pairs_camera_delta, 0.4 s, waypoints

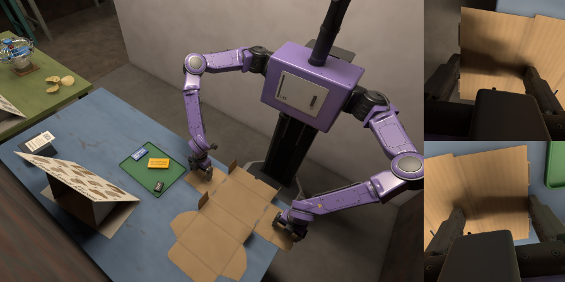R -54 153 1178, 0 65 76, -79 -46 40, 94. L 305 370 1007, -5 62 78, -79 -50 35, 94. Base. Camera 1017, 2 -64 -77

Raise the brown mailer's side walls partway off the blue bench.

R: position x=+8 y=-13 z=-24 rotation rx=-2.2 ry=+2.1 rz=-1.8 grip=-1 | L: position x=-5 y=-20 z=-19 rotation rx=+1.7 ry=-1.9 rz=+1.6 | base forward=+0 left=+0 turn_left=+0.0
